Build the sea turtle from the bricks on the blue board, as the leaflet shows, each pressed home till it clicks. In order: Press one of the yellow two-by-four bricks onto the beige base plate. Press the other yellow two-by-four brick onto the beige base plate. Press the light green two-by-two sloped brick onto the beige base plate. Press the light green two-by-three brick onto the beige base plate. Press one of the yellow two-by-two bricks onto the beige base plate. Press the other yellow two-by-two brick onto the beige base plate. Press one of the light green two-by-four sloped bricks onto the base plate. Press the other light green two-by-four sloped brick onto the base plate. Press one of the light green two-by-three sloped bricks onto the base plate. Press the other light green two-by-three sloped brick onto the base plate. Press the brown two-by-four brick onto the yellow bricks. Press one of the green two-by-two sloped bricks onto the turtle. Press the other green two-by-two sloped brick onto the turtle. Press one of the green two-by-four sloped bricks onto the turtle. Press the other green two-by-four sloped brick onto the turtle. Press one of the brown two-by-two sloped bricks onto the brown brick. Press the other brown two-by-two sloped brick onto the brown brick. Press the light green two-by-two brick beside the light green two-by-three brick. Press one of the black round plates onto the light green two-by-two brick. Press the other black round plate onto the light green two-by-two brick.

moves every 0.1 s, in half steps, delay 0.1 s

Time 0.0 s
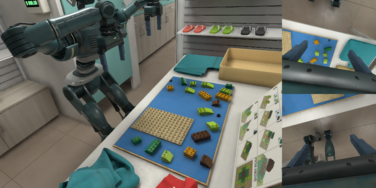C532 R466578432500600500450500413110e404535391 L514563496500600500550500586110e519518570

hold
B501498500
B505494500
B511489500
B517483500
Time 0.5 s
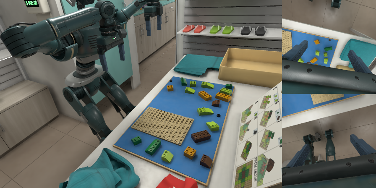C532 R467578429500600500450500413110e405535388 L514562493500600500550500586110e520518567

B522478500
B526473500
B529469500
B532466500
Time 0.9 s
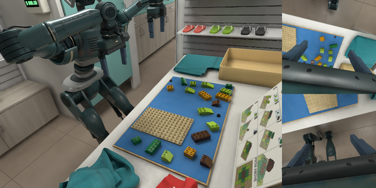C532 R471578414500600500450500413110e408535374 L518563479500600500550500586110e523518553

B534464500
B536463500
B536463500
B535464500
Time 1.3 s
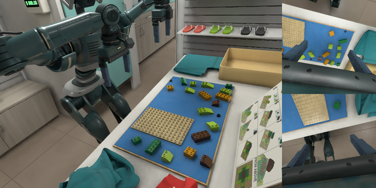C532 R476578393500600500450500413110e413535353 L523563458500600500550500586110e528518532

B533465500
B531467500
B529470500
B525474500
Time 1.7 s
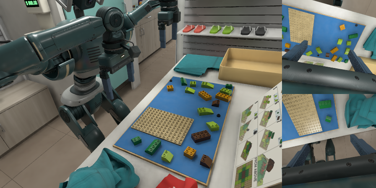C532 R480578375500600500450500413110e418535334 L527563439500600500550500586110e533518513

B520479500
B515485500
B510490500
hold
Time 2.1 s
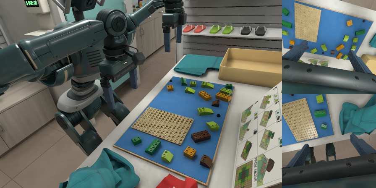C532 R482578365500600501450500413110e420535324 L530563429500600500550500586110e535518503

hold
hold
hold
hold
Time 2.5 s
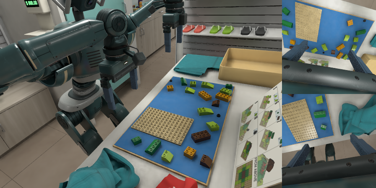C532 R482578365500600500450500413110e420535324 L530563429500600500550500586110e535518503

hold
hold
R502502496500500500460 L512512503500488500460
R503506493500502500460 L527526508500472500460
R508512488500504500460 L544544514500448500460
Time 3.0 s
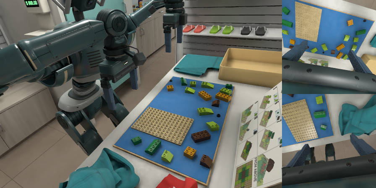C532 R483578364500600500450500413101e420535324 L531564430500600500545500589104e536519504

R511516481500504500460 L556556517500428500460
R515522472500506500460 L564564518500416500460e506518520
R518528466500510500462 L567566518500410500460e505516518
R520532461500512500500 L569566518500408500468e507520514
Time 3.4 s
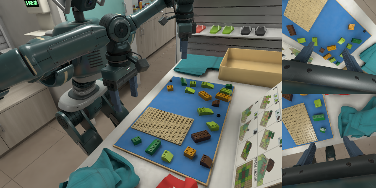C532 R485582360500600500446500416065e420538323 L543576433500600501495499600068e537523508

R522534457500512500500 L568566520500408500500e510524511
R524538454500512500500 L568568520500408500500e509524509
R525538454498512499500 L566568519498408499500e509522504
R521544459498512499500 L564570518501408498500e509524500
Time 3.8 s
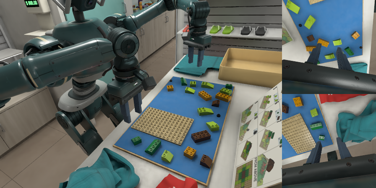C532 R490590351499600501439500421041e420541323 L557590437499600500434499575040e539529509

R520546465498512499500 L561570517501408498500e510526498
R515548472500512500500 L549580514500408500500e510526492
R511544481500510500500 L537586510498408499500
R505538489501506498500 L520590505500412500500
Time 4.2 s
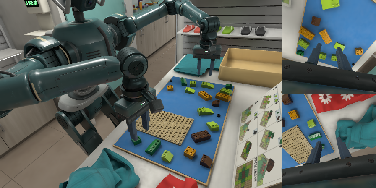C532 R493599344499600500433500426041e421545322 L569606441499600500402499518040e542534508

R503532495499504497500 L508588502500418500500e513544491
R502522496 L502572501501440498500e511542494
R501514498500502500500 L499552502498462499500e507526494
L498526499498482499500e503508495
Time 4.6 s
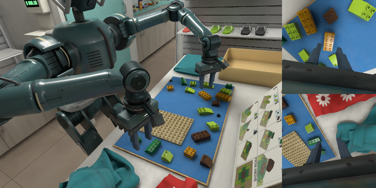C532 R494605343500600500431500428041e421547322 L571623441500600500406500467040e544542506

L498510499e502504496
Le502506501
hold
hold
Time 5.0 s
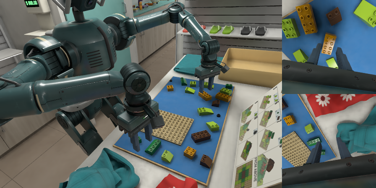C532 R494606343500600500430500428041e421547322 L570625441500600500407500462040e544543506

L502508501500502500500
L503518503501504498500
L501528503
L500530500
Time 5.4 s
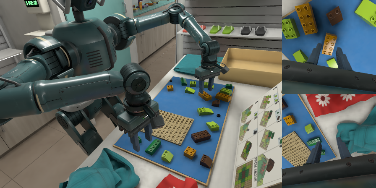C532 R494606343500600500430500428041e421547322 L571628441501600500407501464040e544544505

L500526500
L500518500
hold
hold
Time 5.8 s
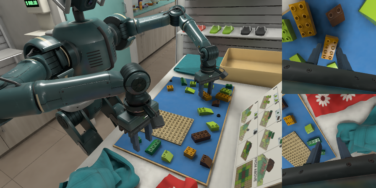C532 R494606343500600500430500428041e421547322 L571633441501600500407501464040e545546505

L502500501
hold
L500500500500500500460
hold
L500500500
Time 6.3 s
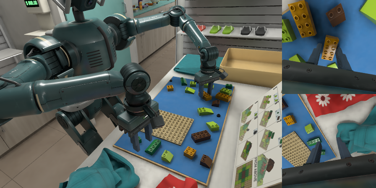C532 R494606343500600500430500428041e421547322 L571633441501600500407501464031e545546505

hold
L500498500
L496482498500498500500
L489466491500496500500
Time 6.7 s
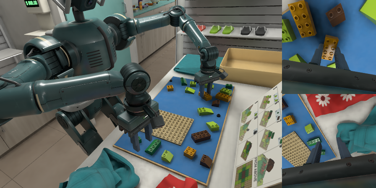C532 R494606343500600500430500428041e421547322 L571631441501600500407501464030e545545505

L460460466499486502500
L431464440499476502500e497468459
L409478421502470501500
R500500500 L401494413500466500500
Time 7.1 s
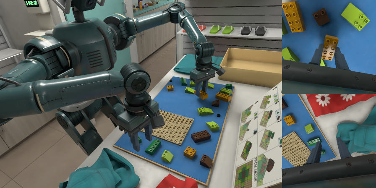C532 R494606343500600500430500428041e421547322 L558624431500600500413501450030e544540498

L398502411499464502500
L398502411499462502500
L398502411500462500500
L398504411500462500500e473490402
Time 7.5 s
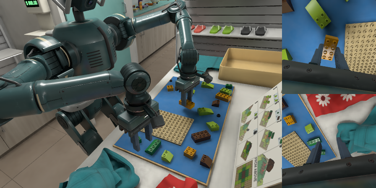C532 R494606343500600500430500428041e421547322 L537625412500600501429501429030e541538479

L401504415499464502500e466490405
L411506421497468501500
L434512443498478499500
L461516465500486500500
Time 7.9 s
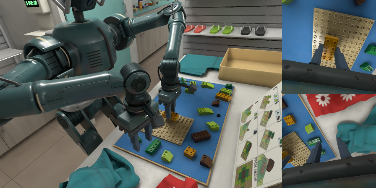C532 R494606343500600500430500428041e421547322 L519626396500600500446500416030e534537461

L483510484
L495504496
hold
hold
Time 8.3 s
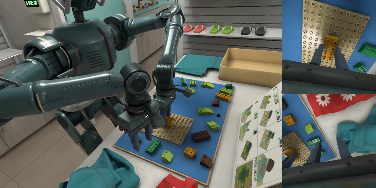C532 R494606343500600500430500428041e421547322 L516628394500600500449500414030e533538459

hold
L500504500
L498508499
L498510499499502497500
L500508500
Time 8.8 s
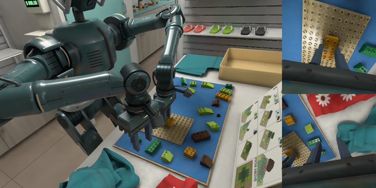C532 R494606343500600500430500428041e421547322 L516629394500600500449500414030e533539458

L500508500500500500500
L500508500
L500514500
L500520500
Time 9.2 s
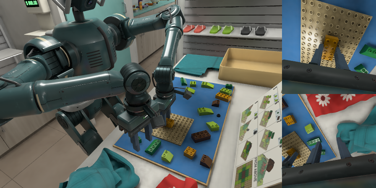C532 R494606343500600500430500428041e421547322 L516630394501600500448500414030e533540458

L500528500
L500532500
L500528500
L500526500
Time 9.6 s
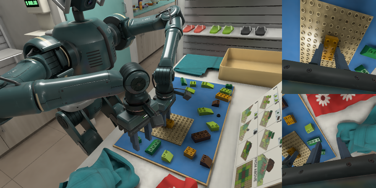C532 R494605343501600500430500428041e421547322 L516631394501600500448500414030e533540458

L500516500
L500506500
L500502500
hold
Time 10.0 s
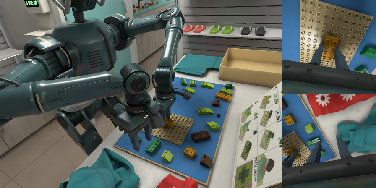C532 R494606343500600500430500428041e421547322 L516631394501600500448500414030e533540458

hold
hold
L500502500500500500510
hold
hold
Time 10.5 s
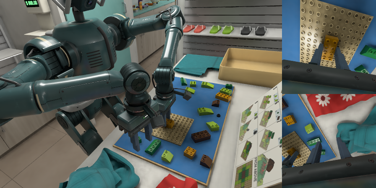C532 R494606343500600500430500428041e421547322 L516631394501600500448500414040e533540458

hold
L500498500
L500484500
L504464502
L516438509500502500500
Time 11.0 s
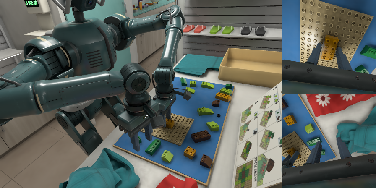C532 R494606343500600500430500428041e421547322 L516629394501600500448500414040e533538459

L535426520500506500500
L568448538500508500500
L597482553500508500500
L611504560500510500500
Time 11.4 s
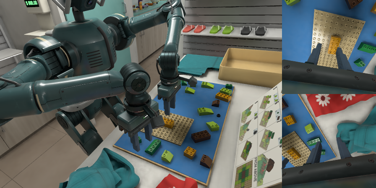C532 R494606343500600500430500428041e421547322 L526617400501600500445500416040e538534471

L611508560500510500500
L610508562500510500500
L610508562500510500500e516516556
L612510563500510500500e512516545
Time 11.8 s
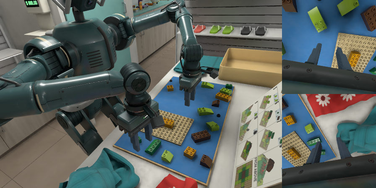C532 R494606343500600500430500428041e421547322 L550619413500600499439500421040e542538484

L611508560501510498500
L610508562501510498500
L609508559500508500500
L606510557500508500500
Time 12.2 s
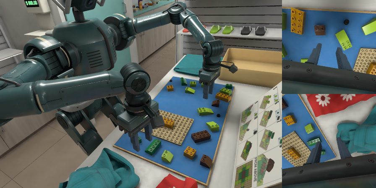C532 R494606343500600500430500428041e421547322 L573621425500600499434500425040e544543492

L595514552501508498500
L567518537501506498500
L537522519
L513514506500502500500
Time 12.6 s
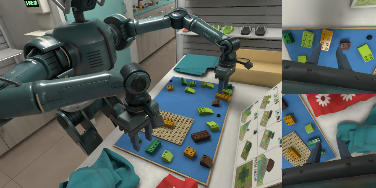C532 R494606343500600500430500428041e421547322 L590624435500600500430500428040e545549492

L502506501
hold
hold
L503510499501500498500
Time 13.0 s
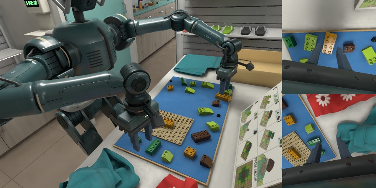C532 R494606343500600500430500428041e421547322 L591625435500600500430500429040e545549492

L503520499501502498500
L501530498
L500530500
L500526500
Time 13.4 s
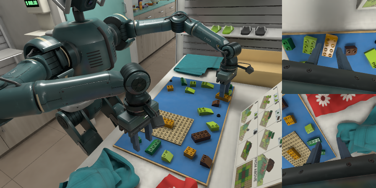C532 R494606343500600500430500428041e421547322 L591630435501600500429501429040e545552490

L500518500
hold
hold
hold
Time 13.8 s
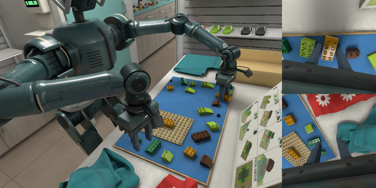C532 R494606343500600500430500428041e421547322 L591633435501600500429501429040e546553490

L500500500500500500460
hold
hold
hold
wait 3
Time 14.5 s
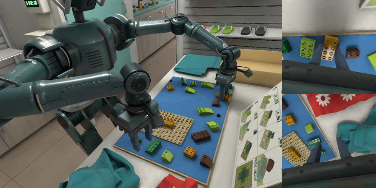C532 R494606343500600500430500428041e421547322 L591633435501600500429501429031e546553490

hold
L500496500
L496484498
L489468495500498500500
L457460484500496500500
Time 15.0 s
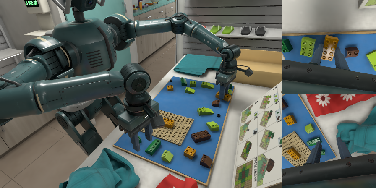C532 R494606343500600500430500428041e421547322 L590630435501600500430501429030e545551491

L423460471502494501500
L397474461502492501500e493452506
L385488458502490501500
L380498456499490502500
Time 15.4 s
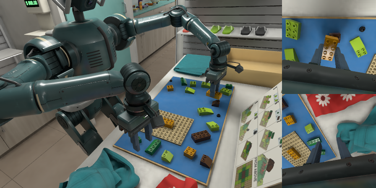C532 R494606343500600500430500428041e421547322 L571624427501600501434501425030e544542492

L378498455499490502500
L379498453499490502500
L378498455502490501500
L380498456502490501500
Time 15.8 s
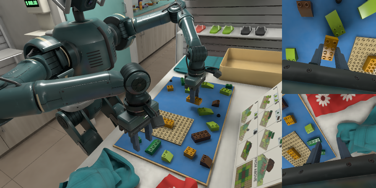C532 R494606343500600500430500428041e421547322 L545624418501600501439501421030e543537486

L380498456499490502500
L378498455499490502500
L380498456499490502500e473482426
L384500455500492500500
